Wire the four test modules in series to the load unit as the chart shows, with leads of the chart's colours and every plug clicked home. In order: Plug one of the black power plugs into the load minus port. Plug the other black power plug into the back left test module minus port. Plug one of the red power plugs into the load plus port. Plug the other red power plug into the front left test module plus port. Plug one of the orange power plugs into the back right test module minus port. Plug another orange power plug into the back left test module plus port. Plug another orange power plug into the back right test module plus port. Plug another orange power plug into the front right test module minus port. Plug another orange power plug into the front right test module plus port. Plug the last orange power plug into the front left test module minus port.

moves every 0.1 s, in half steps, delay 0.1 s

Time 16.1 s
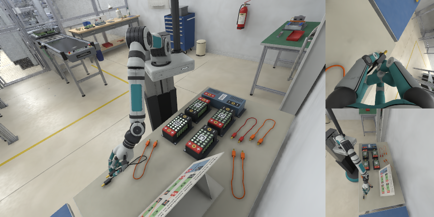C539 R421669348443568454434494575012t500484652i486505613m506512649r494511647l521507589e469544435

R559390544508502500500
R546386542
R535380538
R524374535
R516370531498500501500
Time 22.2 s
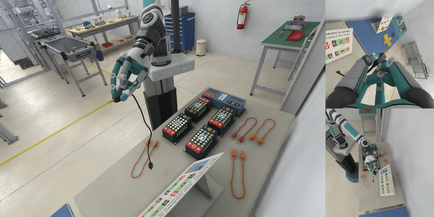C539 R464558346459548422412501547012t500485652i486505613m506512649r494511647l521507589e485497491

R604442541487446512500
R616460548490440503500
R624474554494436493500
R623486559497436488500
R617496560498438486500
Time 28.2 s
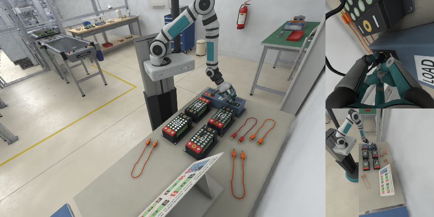C539 R604674468552573456557508582012t500484652i486505613m505512649r493511647l521507589e552528499

hold
Rt500488501m510505501r497501500
Rt500483500m513504500r496501499
Rt500481501m515502500r494502499
Rt500480499m506501498
Rt500485499m498500498r500500501
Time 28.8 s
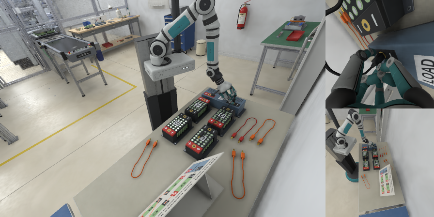C539 R605675468552574457556508582028t500469652i486505613m514514648r490512646l521507589e552529499

Rt500493499m492499497r503499501
Rt500501499m491499498
Rt500506498m496499500
Rm500499502
Rr502499499
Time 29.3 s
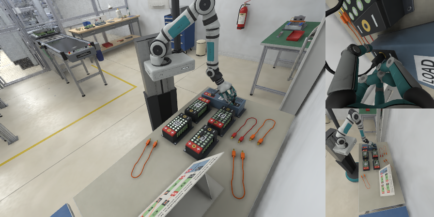C539 R604675468552574457556508582032t500459650i486505613m508513645r491512647l521507589e552528499

Rt500501500r503498499
Rr503498499
Rr503497499
Rr502497499
R496498499r500497499
R495498497r499498499
Rr498498498
Rm501500499r497498498
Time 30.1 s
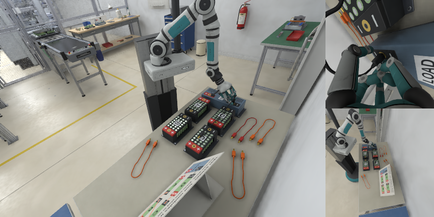C539 R604675468552574457556508582029t500462650i486505613m509513647r493512647l521507589e552528498

Rr497497498
Rm502499498
R488488509r499496499
R472468528498498501500r500495500
R457446532502510491500m499500501r502495501
R447426520508534477500t500501500r504498501
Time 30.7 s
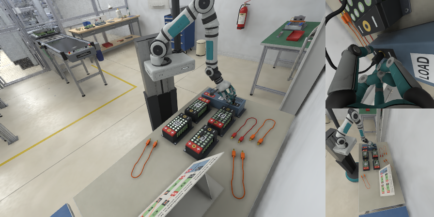C539 R602672470552574457556508582030t500462650i486505613m511512645r489510646l521507589e550525500

R456434505510540475500t500503498r502502500
R477466498507524486500t500504498
Rt500503498r499503500
Rt500502499
Rr500501500
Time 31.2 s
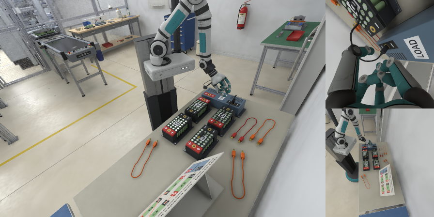C539 R593660472552569450573495569026t500466647i486505613m510513646r492510646l521507589e542517506

Rt500502499
R496496499501502498500
R493488496504512493500
R488482495505520488500
R488478495506524484500
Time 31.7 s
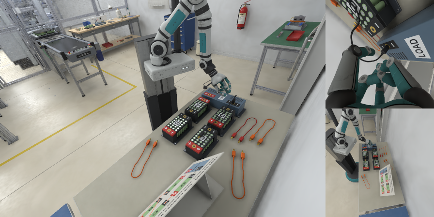C539 R593659471552569449575492566025t500468646i486505613m510513646r492511647l521507589e542516506

R488478493506524484500
R488480493507524486500
R484478488508530481500
R474472474514548467500
R463470460520566458500
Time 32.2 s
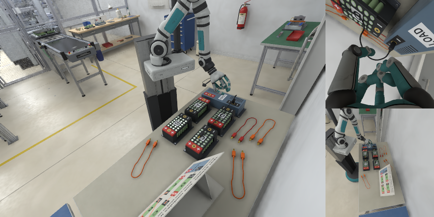C539 R590654469549565441586477545025t500468646i486505613m510513646r492511647l521507589e539514508

R457474453521574453500
R456482452518574452500
R458488451516574450500
R458492451516574450500
R458494451513574449500
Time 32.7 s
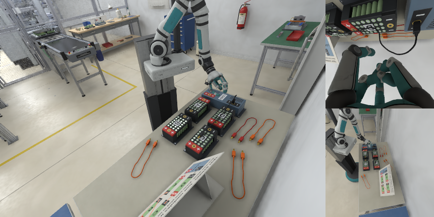C539 R579648457531559426575437482025t500468646i486505613m510513646r492511647l521507589e536512506

R460496449511574447500
R460498449509574446500
R460498450507572447500
R458500451502572446500
R458502451498572447500
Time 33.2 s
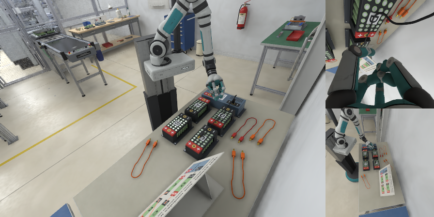C539 R568647443506558419510419443025t500468646i486505613m510513646r492511647l521507589e537513500

R460502450496572447500
R460504450494574446500
R460510450490574447500
R460514450488572447500
R463518452486572448500
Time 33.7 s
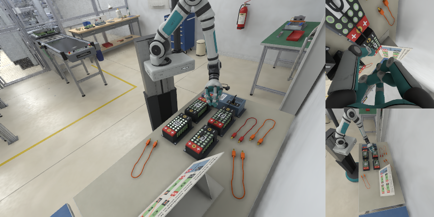C539 R557649429479558421436431466025t500468646i486505613m510513646r492511647l521507589e538516491

R463524454486572448500
R464532456486572448500
R467538459484572448500
R472542466485568452500
R478542473486562456500
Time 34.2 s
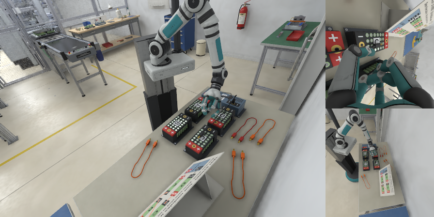C539 R547657417459564435409471529025t500468646i486505613m510513646r492511647l521507589e539523479

R482536480486552464500
R486526487490538476500
R492512494495518487500
hold
hold
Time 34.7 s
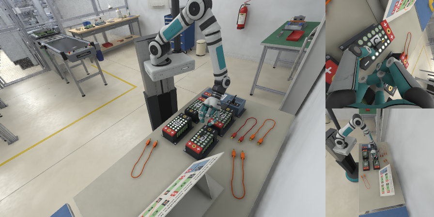C539 R543666412453571447424500566025t500468646i486505613m510513646r492511647l521507589e540528471

hold
R485514481501508502500
R473530461499516502500
R467536459497514503500
R469532469497506503500
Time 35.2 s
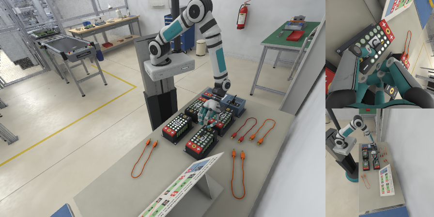C539 R541669408450570449428500570025t500468646i486505613m510513646r492511647l521507589e540532467

R478528481497500503500
R489524488497498503500
R496516493
R497510497
R499504498r498501501
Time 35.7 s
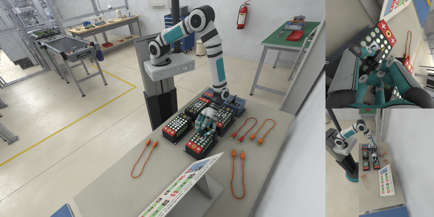C539 R536677403447567449430499571024t500468646i486505613m510513646r493511646l521507589e541540461

Rr495501502
Rr492502503
Rr488502504
Rt500512500m494492499r492500503
Rt500515503r502491498
Rt500516501r507483491
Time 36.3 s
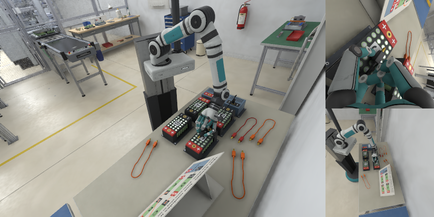C539 R537677402447567448430499571021t500471646i486505613m509512647r494511646l521507589e541540460

Rt500520496
Rt500527490m493494496
Rt500533483m489491493
Rt500536479m486487489
Rt500536478m485483486
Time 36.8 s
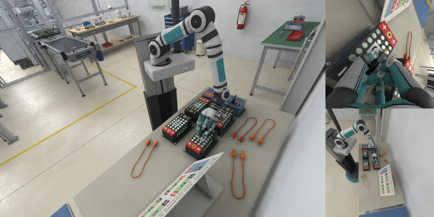C539 R537677402447567448430500571012t500482652i486505613m507511649r495510647l521507589e542540461

Rt500536478r506484490
Rt500536477m487482486
hold
hold
R495478505498500494500
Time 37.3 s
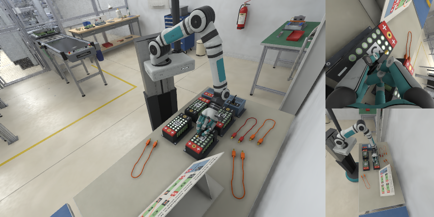C539 R537677402447567448430500571012t500485652i486505613m506513649r494512647l521507589e542540461

R498450509499498488500
R511428518498500478500
R523424531500504467500
R544428548502504454500
R560440565506504443500
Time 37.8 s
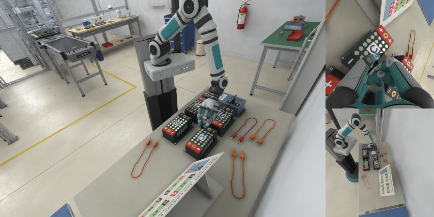C539 R541662407461576448432515572013t500486651i486505613m505514649r493513648l521507589e534525468

R575456580515506432500
R582472586524504427500
R565484566525502444500
R539494539518500464500
R526498526514500476500
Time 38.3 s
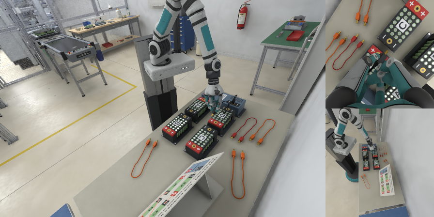C539 R561654426506592461449536578013t500486651i486505613m505514649r493513648l521507589e520508482

R523498525515500478500
R522498527515498479500
R521498525513498478500
R526498526512500476500
R540500541522498467500
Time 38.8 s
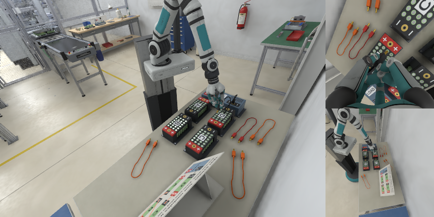C539 R569654433525593472456536582013t500486651i486505613m505514649r493513648l521507589e517506483

R555502558534496458500
R563510568546498455500
R567520565548500456500
R552532548543502466500
R528542530535506476500
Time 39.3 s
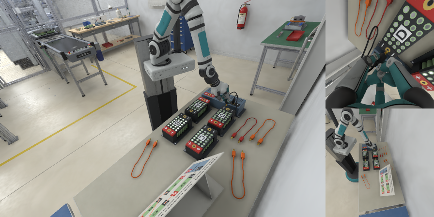C539 R586657448557582502467521592013t500486651i486505613m504515649r493513648l521507589e520510477

R510540514527506485500
R499534504520506491500
R496520501513504495500
hold
hold
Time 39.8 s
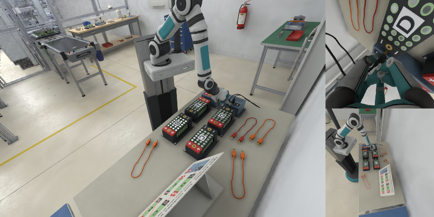C539 R589665451565574515473505596013t500486651i486505613m504515649r493513648l521507589e526521466

hold
hold
R498508501497500495500
R500518500494500491500
R498518501
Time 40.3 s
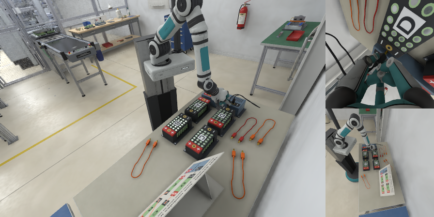C539 R589666451567573513473507596013t500486651i486505613m504515649r493513648l521507589e527522465

R498512501498500499500
R497510503
R497510503
R498514501
R496518501
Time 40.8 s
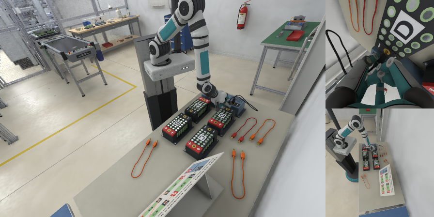C539 R589670451568572512473509596013t500486651i486505613m504515649r493513648l521507589e529526462

R493524504
R493526506
R491524506
R492526508
hold
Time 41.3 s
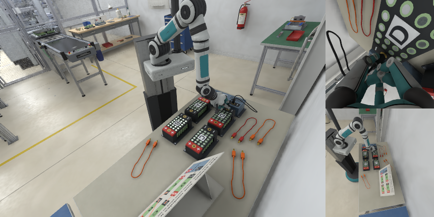C539 R589674451569571512473510596014t500486651i486505613m501515648r489512648l521507589e531529460

hold
R496506507
R498500509
R498498509
hold
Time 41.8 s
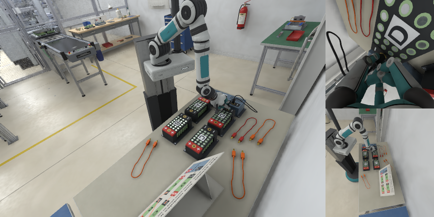C539 R589674451569572511473510596014t500486651i486505613m501514648r489512648l521507589e531530460

hold
Rt500496501m501501500r503499498
Rt500483501m504503500r505498496
Rt500481502m508504500r506499496
Rt500480501m503501500r504499497
Rt500480499m501498499r500500501
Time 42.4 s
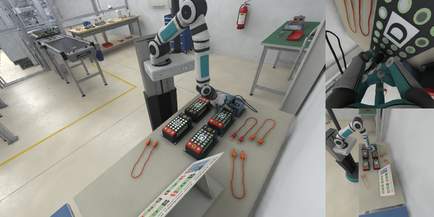C539 R589675452568572512473510596023t500472653i486505613m506516648r492511646l521507589e532530460

Rt500488498m501497499
Rt500499497m501497499r497500502
Rt500508497r498500501
Rt500510497r499500500
Rt500509496
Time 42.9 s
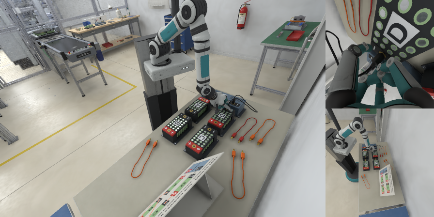C539 R589675452568572512473509596032t500459650i486505613m508514647r491512647l521507589e531530460

Rt500504498r501500500
Rt500499500r501500500
R492496502t500498501
R469478502498502501500
R448456499495504503500
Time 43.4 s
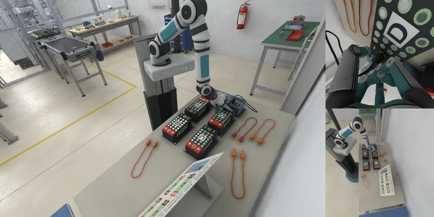C539 R588674452568572512473509596027t500466648i486505613m508514647r492512647l521507589e531529460

R449438488486502508500t500502499m501499500
R468430480475500515500
R492424471463498526500t500502499
R512424466453494535500
R528430456449492542500
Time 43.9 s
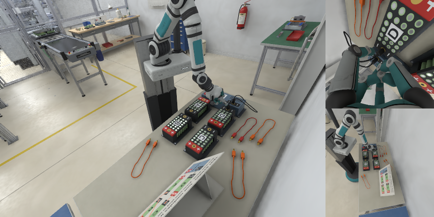C539 R579659447559580498472523593026t500467647i486505613m509513647r492512647l521507589e520512473

R538440447452494546500
R545462443456498547500
R547486442462500545500
R540510448470500545500
R532530456476502543500
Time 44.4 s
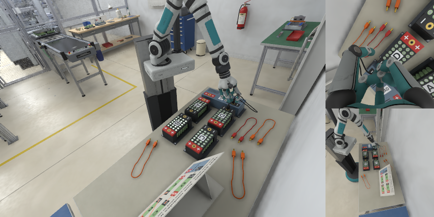C539 R588648433525590465454543577026t500468647i486505613m509513647r492512647l521507589e523508487

R522544467480502542500
R516550473484502543500
R511554479490504542500
R508554483494504539500
R504554484495502536500
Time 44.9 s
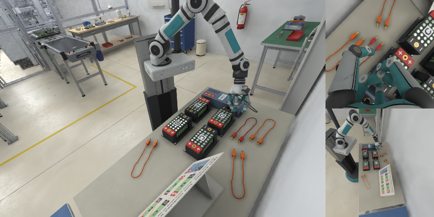C539 R593659423488587451439533573026t500468647i486505613m509513647r492512647l521507589e544525482

R502552485497500536500
R501550487498500533500
R501548489500500531500
R499546490501502529500
R499542490502502524500
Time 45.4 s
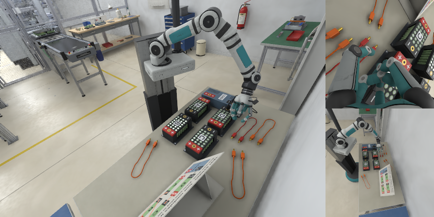C539 R594673419461577450433513573026t500468647i486505613m509513647r492512647l521507589e558547478

R498534492501500518500
R497524495502500514500
hold
R498502499
R498498501
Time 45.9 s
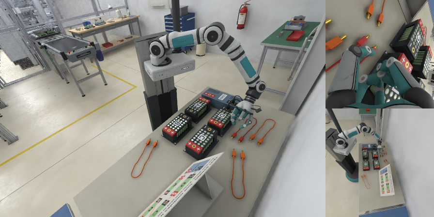C539 R594682417448571452432500574026t500468647i486505613m509513647r492512647l521507589e562562476

hold
hold
R499532504499498502500
R499562504497498503500
R488562495497498503500
R478540481497500503500
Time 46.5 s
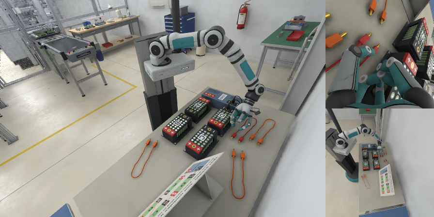C539 R594688417447570451432500573026t500468647i486505613m509513647r492512647l521507589e564569476

R478528479497500503500
R486524485497500503500
R496516493
R499510498
Rt500502499
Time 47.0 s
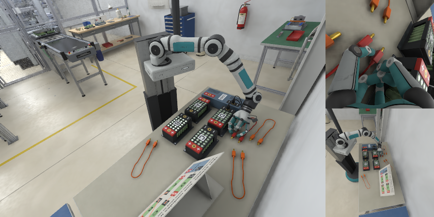C539 R590697413445567449432500573026t500468647i486505613m509513647r492512647l521507589e564578474

Rt500506494r497499499
Rt500505495r495498500
Rr492498500
Rt500498502r490498501
Rt500498504m499498500r491497503
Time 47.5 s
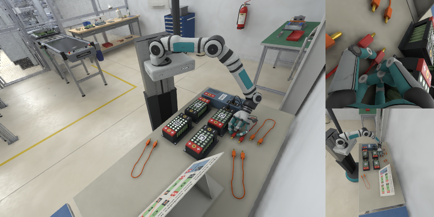C539 R591697413446567449432500573021t500474642i486505613m509513647r493511645l521507589e564579474

Rt500510506m494492498r497499502
R498500501t500512505r508487493
Rt500517500r509485491
Rt500522494m496495497
Rt500529487
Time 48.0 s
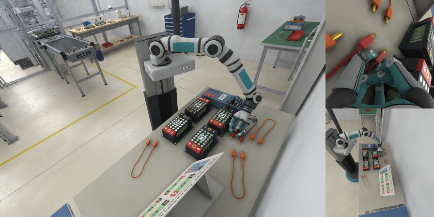C539 R591697413446567449432500573011t500479651i486505613m507508647r495507645l521507589e564579474

Rt500536480m493493496
Rt500536478m489488492
R497500503500500500500t500535478m489485491
Rt500535477m490483490
Rt500535476r507481489
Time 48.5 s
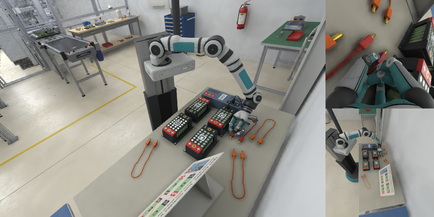C539 R591697412446567449432500573013t500486651i486505613m507514650r495513648l521507589e564579474

R494500502
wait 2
R496496501
R496476501499498498500
R498450499499494498500
R510416485501484498500
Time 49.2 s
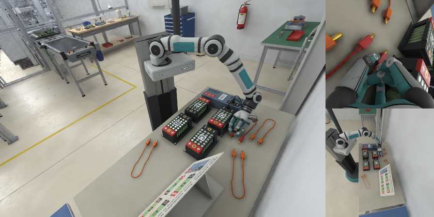C539 R591696412446567449431500573014t500487651i486505613m506515650r495515648l521507589e564577474

R523396469502472499500
R533386454500462500500
R538388447501458502500
R542388439501454502500
R543392435500450500500
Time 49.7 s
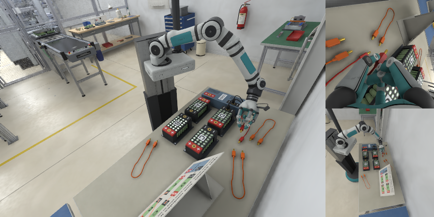C539 R598670403462568437414500551014t500487650i486505613m506515650r494515648l521507589e559554475

R543398437500448500500
R539404442500450500500
R533418452498458499500
R523436463496466499500
R513464480498480499500
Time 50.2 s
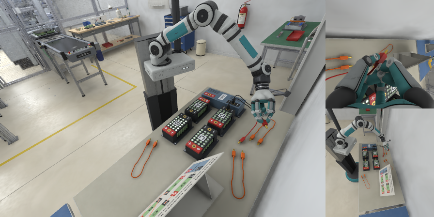C539 R611644386493567427400500509014t500488650i486505613m506516650r494515648l521507589e548536473

hold
R498498501500500500500
hold
R497498503
hold
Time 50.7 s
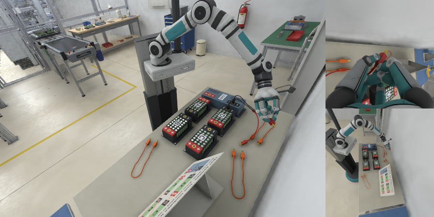C539 R613640383499567426400500501014t500488650i486505613m506516650r494515648l521507589e546534473

hold
hold
hold
R494496502
hold
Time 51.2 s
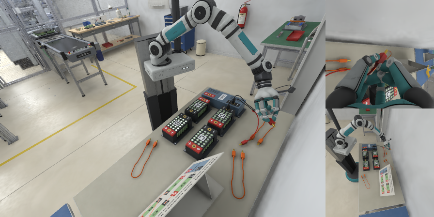C539 R613640384499567426400500501014t500488650i486505613m506516650r494515648l521507589e546534473

hold
R499498502
B498498500
B490492500
B479483500
